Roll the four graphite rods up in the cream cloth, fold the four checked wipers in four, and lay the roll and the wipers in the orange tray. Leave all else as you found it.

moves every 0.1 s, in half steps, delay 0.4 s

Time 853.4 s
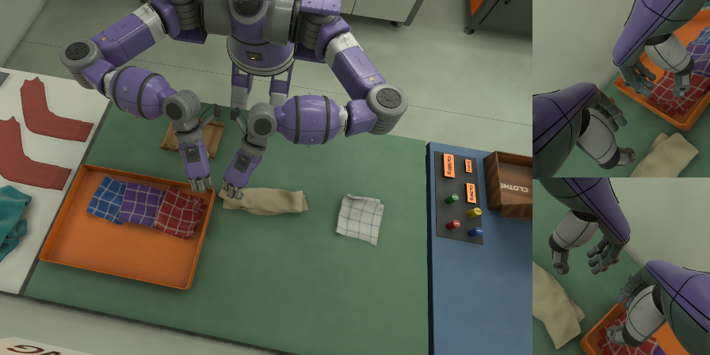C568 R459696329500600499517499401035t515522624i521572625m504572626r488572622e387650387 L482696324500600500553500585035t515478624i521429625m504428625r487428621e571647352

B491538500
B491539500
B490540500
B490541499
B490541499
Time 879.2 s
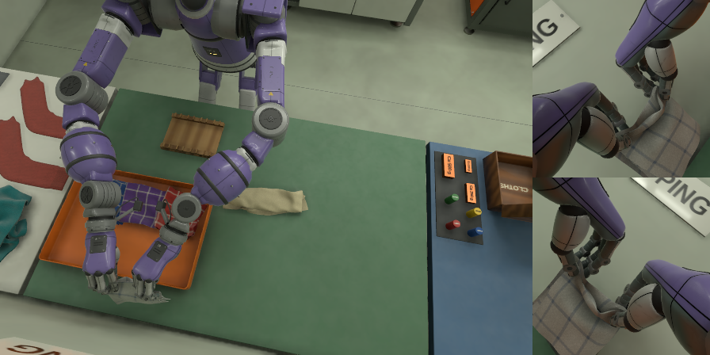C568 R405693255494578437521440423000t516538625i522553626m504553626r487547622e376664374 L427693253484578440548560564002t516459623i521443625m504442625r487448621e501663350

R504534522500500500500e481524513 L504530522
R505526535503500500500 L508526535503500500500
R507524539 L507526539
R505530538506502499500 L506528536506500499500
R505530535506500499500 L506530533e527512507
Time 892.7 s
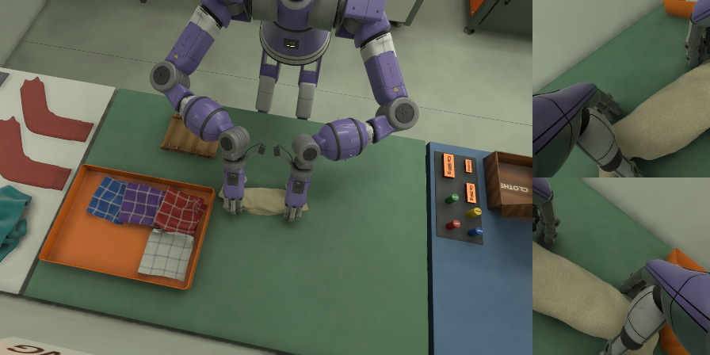C568 R478736327504600501487501401086t515497625i521597625m504598625r487598621e425685404 L519735322497600502513499599086t515504625i521403625m504403626r488402622e595682371

R497500500
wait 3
L500502500
R501504498
L500504500
R500506500
R500506500 L500504500
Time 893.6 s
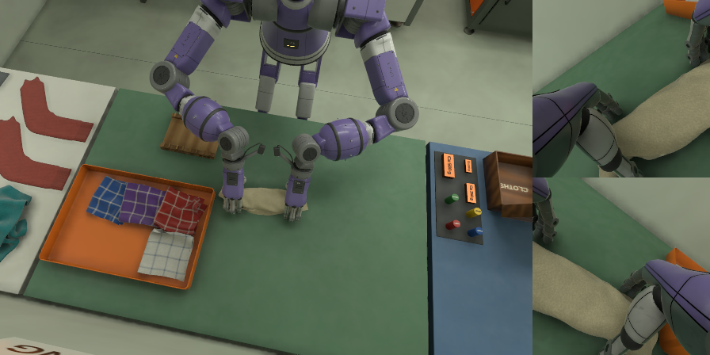C568 R478736327504600501487501401086t515497625i521597625m504598625r487598621e425685404 L519736322497600502513499599086t515504625i521403625m504403626r488402622e595682371

R500506500
R500506500
L500502500
L500504500
L500504500
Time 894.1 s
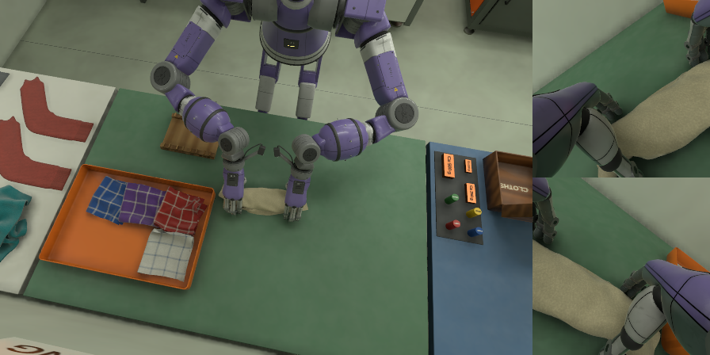C568 R478737327504600500487501401086t515497625i521597625m504597625r487598621e425686404 L519736322497600502513499599086t515504625i521403625m504403626r488402622e595683372

R499506502
L500504500
Lm500499500
hold
hold
Rt500504500i500495500m500494501r500494500 Lt500497500i500505500m500505500r500504500
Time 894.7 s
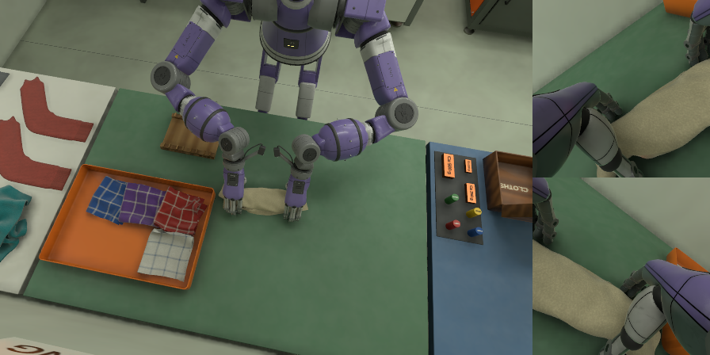C568 R478737327504600500487500401086t515497625i521597625m504598625r487598621e425686405 L519737322497600501513499599086t515504625i521403625m504403625r488402622e595683372

Rm500494500
Ri500495500r500495500 Lt500497499i500505500r500504500
Rt500503500i500495500m500495500r500495500 Lt500497499i500505500m500505500r500504500
Rt500503500i500495500m500494501r500495500 Lt500497500i500505500m500505500r500504500
Rt500503500i500495500r500495500 Lt500494500i500505500m500505500r500504500
Rt500503500i500495500r500495500 Lt500494500i500505500m500505500r500504500
Rt500503500i500495500m500495500r500495500 Li500505500m500505501r500504500
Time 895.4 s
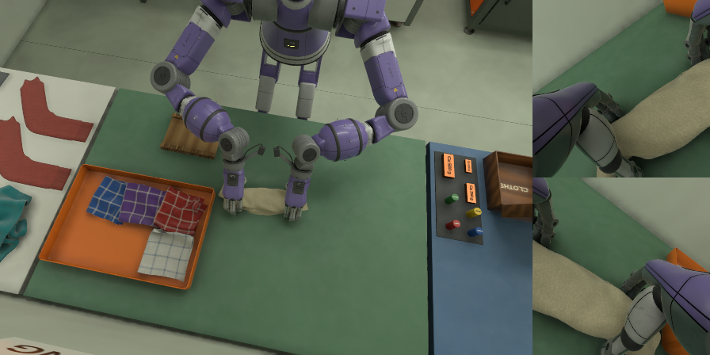C568 R478737326504600500487500401077t515501625i521591625m504595625r487591621e425686405 L519737321497600501513499599077t515500624i521409625m504406625r488407622e595683372

Rt500503500i500495500m500495500r500495500 Lt500495500i500505500m500505501r500504500
Rt500503500i500495500m500495500r500495500 Lt500495500i500505500m500505500r500505500
Rt500503500i500495500m500495501r500495500 Lt500495500i500505500m500505500r500505500
Rt500503500i500495500m500495501r500495500 Lt500495500i500505500m500505500r500505500
Rt500503500i500495500r500495500 Lt500496500i500505500m500505500r500505500
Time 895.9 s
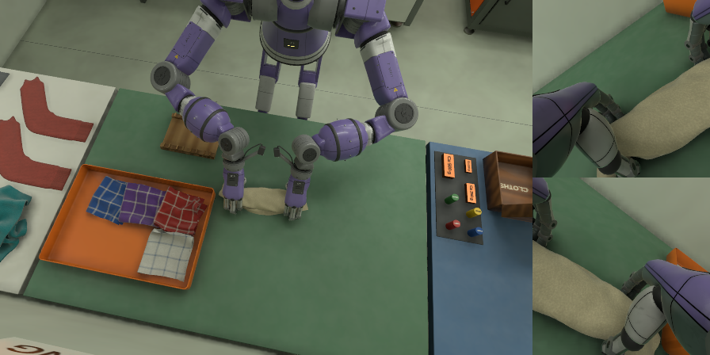C568 R478737326504600500487500401066t515506625i521583625m504591625r487582621e425686405 L519737321497600501513499599062t515492624i521418625m504412625r488414622e595683372

Rt500504500i500495500m500495500r500495500 L499504502t500496500i500505500m500505500r500505500
Ri500495500m500495500r500495500 Lt500496500i500505500m500505500r500505500
Rt500504500i500495500m500495500r500495500 Lt500496500i500505500m500505500r500505500
Rt500504500i500494500m500495500r500495500 Lt500496500i500505500r500505500
Rt500504500i500494500r500495500 L500504500t500496500i500506500m500504501r500505500
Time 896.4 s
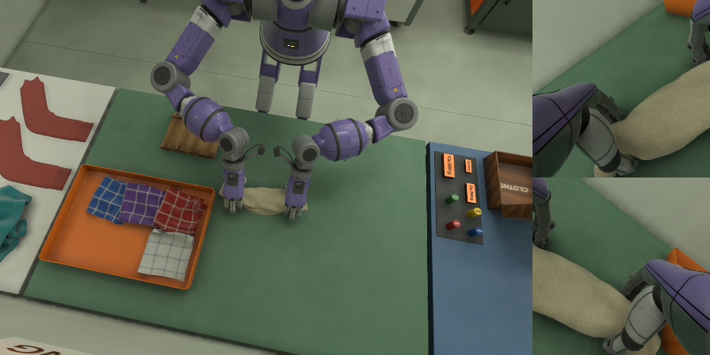C568 R478737326504600500487500401059t515509625i521576626m504588625r488574621e425686405 L519737322497600501513499599049t515485624i521425625m504418625r488422622e595683372

Rt501505500i500494500m500495501r500495500 Lt500496500i500506500m500504501r500505500
Rt501505500i500493500m500495501r500495500 Lt500496500i500507499m500505500r500506500
Rt501505500i500492499m500495500r500495500 Lt500495500i500507500m500505500r500506500
R500508503t500506500i500492499r500495500 Lt500495500i500506500m500505500r500506500
Ri500492500m500495500r500495500 Lt500495500i500506500m500505500r500506500
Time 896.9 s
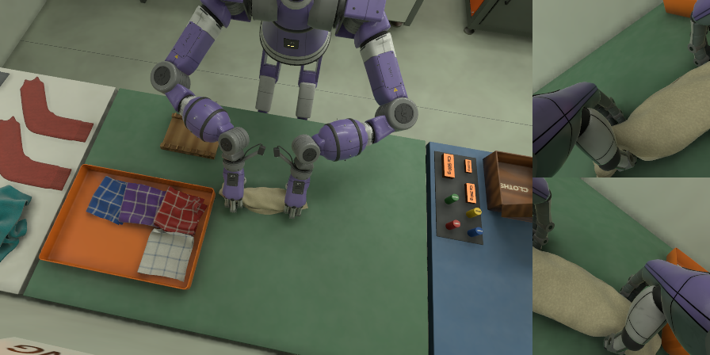C568 R478737326504600500487500401051t515511625i521571626m504583625r488567622e425686405 L518737321497600501513499599039t515481624i521430626m504423625r488430622e595683372

Rt500506500i500494500m500495501r500495500 Lt500494500i500508499m500505500r500506500
R499506502t501507499i500492499m500495500r500494500 Lt500494500i500508499m500505500r500506499
Rt501507500i500490499m500495500r500494500 Lt500493499i500508499m500505500r500506499
Rt501507500i500491499m500494500r500494499 Lt500492499i500508499m500505500r500506500
Rt500507500i500491499m500495500r500493499 Li500503499m500505500
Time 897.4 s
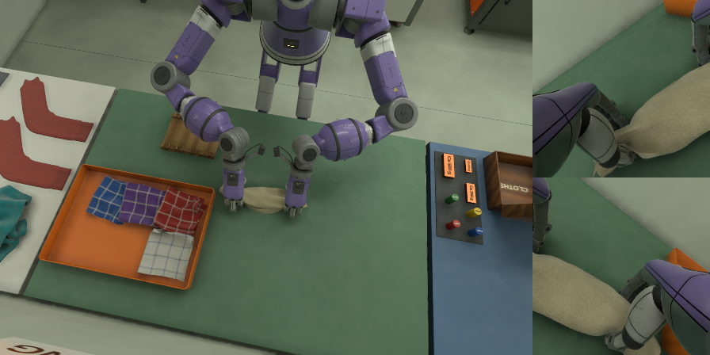C568 R478737326504600500487500401041t514514625i521565627m504577626r487561622e425686405 L518737321497600501513499599028t515477625i521436626m504432625r488439622e595683372

R500506503t501502500i500490499m500495500r500493499 L500504500t500498500m500505500r500505500
Ri500490499m500495500r500494499 Lm500506500r500506500
Ri500489498m500495500r501493499 Lt500498499m500506499r500506500
Ri500495498m500495499 Lm500506499r500505500
Rm500495500 Lm500506499
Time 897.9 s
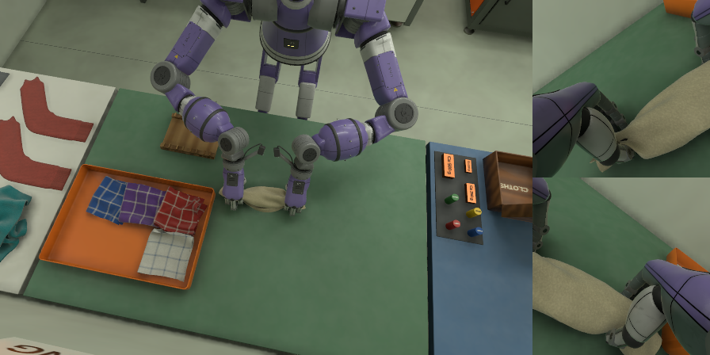C568 R478736326504600500487500401032t514516625i521558627m504569625r487554622e425686405 L518737322497600501513499599022t515475625i522439626m504437626r488446622e595683372

Rm500495500
Rm500496500 Lm500506500
R500506500m500495500r500499500
Rm500495500 L500504503m500507500
Rm500496500 Lm500508499
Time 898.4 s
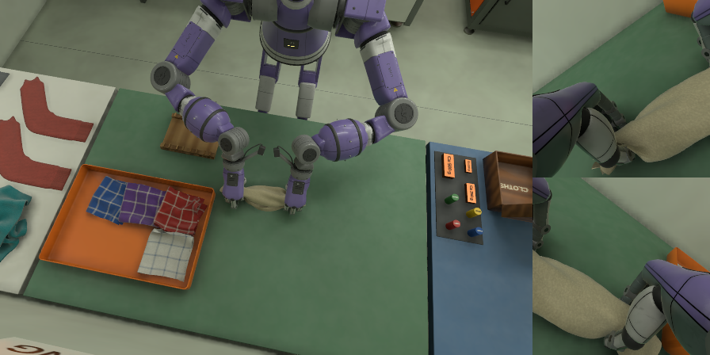C568 R478737327504600500487501401030t514512625i521551626m504561625r488548622e425686404 L518737321497600501513499599021t515477625i521440626m504442626r488452622e595683372

Rm500496500 Lt501490499i499503499m500504498r500496499
Rm500495500 Lt502481496i499508498m501506496r500497499
L502506501t503473493i499512496m501508495
Rm500495500 L500502500t503473492i499512496m501509496
Rm500495500 Lm501508497
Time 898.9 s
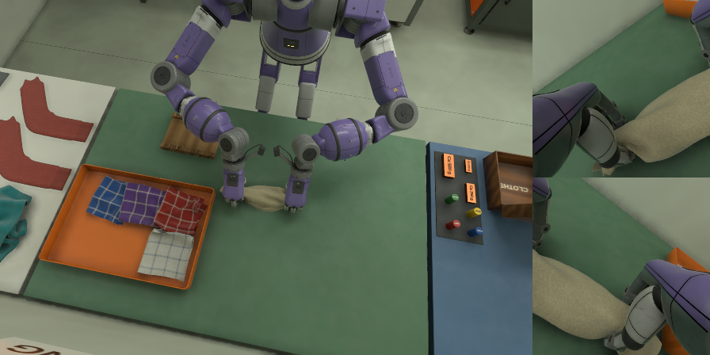C568 R478737326504600500487501401026t514511625i521551626m504555625r488547622e425686404 L518736322497600501513499599018t515476625i521441625m503445627r488451621e595683372

Rm500495500 L500502500i500511496m501508497r500501500
Rt501515499i499495499m500499499 L500504500t501483493m500509496r500502500
Rt501525496i499490496m500497497 Lt501482493
R500506503t502532493i498486494m500494496 Li499512495m500509496r500502500
Rt503533492i498484493m500492496 Lm501509496
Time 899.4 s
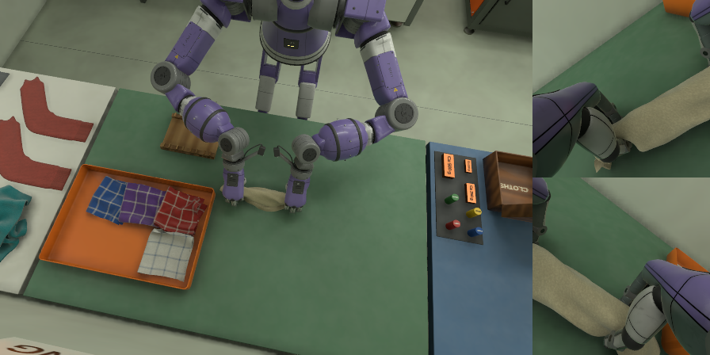C568 R478736326504600500487501401024t515511625i521550626m504551626r488547621e425686404 L519737322497600502513499599003t516464623i520445625m505447626r488450621e595683372

Ri499483493 Lt501481493
Lr500501500
L500506500m501509496
Rt503530493m501491497r501496498
L500504500r500501500
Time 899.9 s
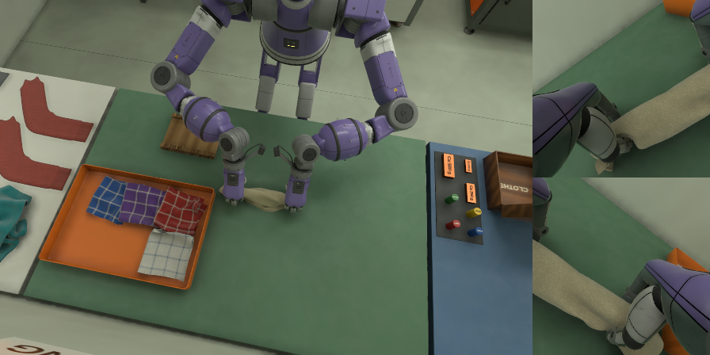C568 R478736327504600500487501401017t514519624i522551626m503551625r488548622e425686404 L519737322497600501513499599003t517464623i521445625m503448626r488452621e595683372

Rt503530492m501491496 Li499512496
Rt503531492m501491496r500498499
Lm501509496
R499504502 Lt501480493i500513495
hold
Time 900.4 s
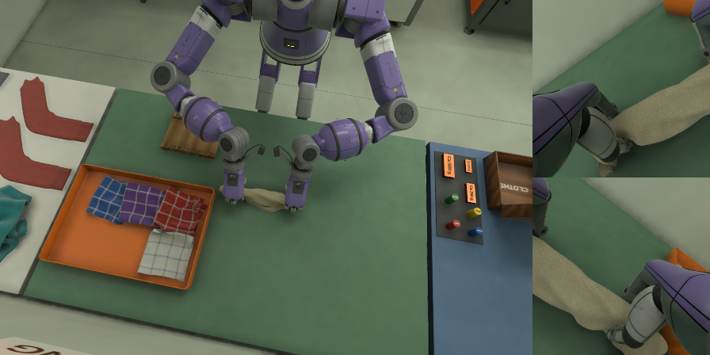C568 R478736326503600500487501401014t514520624i522548625m503549625r488547621e425686404 L518737322497600501513499599002t517464623i521445625m503449626r487452622e595683372

R499506502t503532492 Lm502509496
R500506500 Lt501479492i499513495m502510496
hold
hold
Li498514495
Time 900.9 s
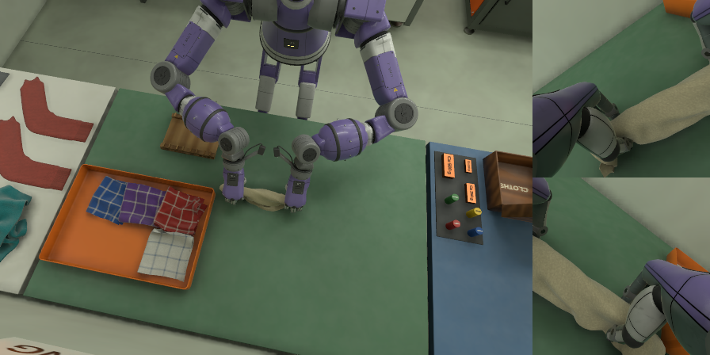C568 R478736327503600500488501401014t515519625i522548625m503548626r488546621e425686404 L518737322497600501513499599002t517464623i522446625m503449626r487453622e595683372

hold
hold
L499504502t500478492m500510495
hold
hold
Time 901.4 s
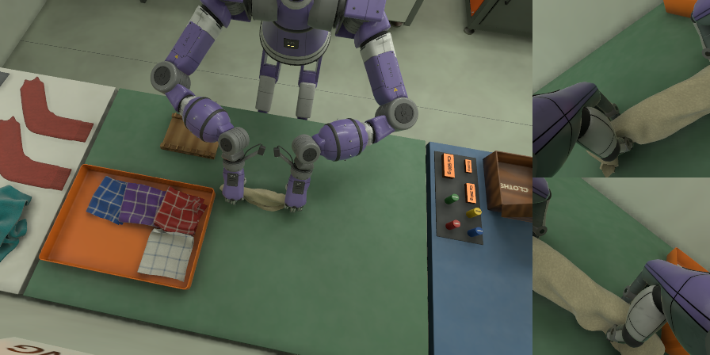C568 R478736327503600500488501401013t515520625i522548625m503548626r488546621e425686404 L519736321497600501513499599002t517464624i522446626m504450627r487453622e595683372

Rt503532491 Lt500477491i497514494
Lm503510495
hold
hold
Li501515494
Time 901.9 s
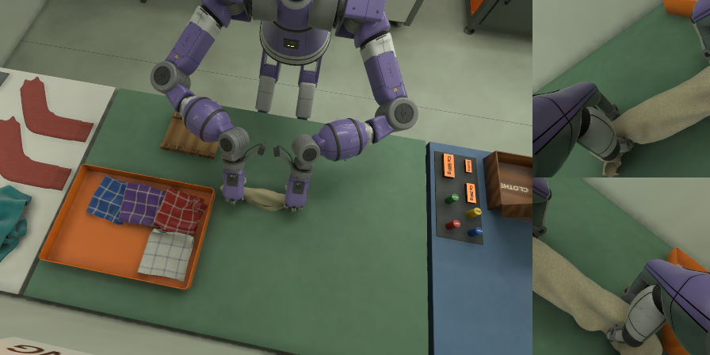C568 R478736327503600501488501401013t514520625i522548625m503548626r488546621e425686404 L518736322497600501513499599001t517465624i521446626m502450626r487453622e595683372

R500506500 L500506500
Rt503528492
hold
hold
L500504500
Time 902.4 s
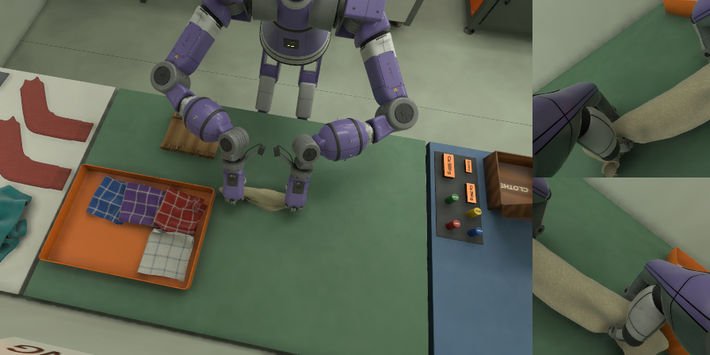C568 R478737327504600501487501401008t515524624i522548625m503547625r488546621e425686404 L519736322497600501513499599001t517464624i521446626m504451627r487452622e595683372

hold
hold
hold
hold
hold
